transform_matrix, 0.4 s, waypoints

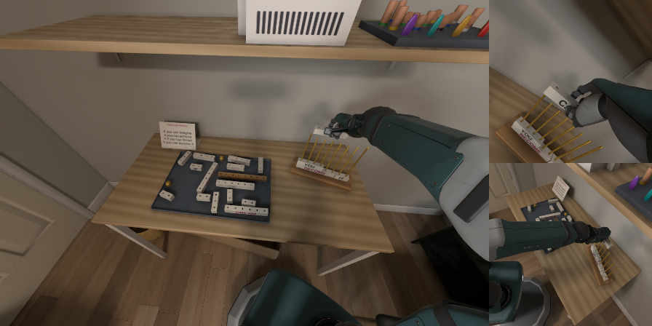R 583 229 1042, 22 12 -97, 91 33 24, 0, tips 19 57 116, 22 90 126, 5 31 95. Base. Head 35 49. Camera 4 219 1437, 54 38 -75, 58 -81 0
matrix: -0.345 0.913 0.216 0.583 0.938 0.326 0.119 0.229 0.039 0.244 -0.969 1.042; gripper: 0.000; thumb: 0.019 0.057 0.116; index: 0.022 0.090 0.126; middle: 0.005 0.031 0.095
base: 0.000 0.000 0.000
head: 0.619 0.848

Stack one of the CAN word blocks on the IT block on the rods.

matrix: -0.175 0.957 0.230 0.628 0.984 0.159 0.086 0.140 0.046 0.241 -0.969 1.042; thumb: 0.019 0.064 0.112; index: 0.022 0.084 0.127; middle: 0.005 0.029 0.092
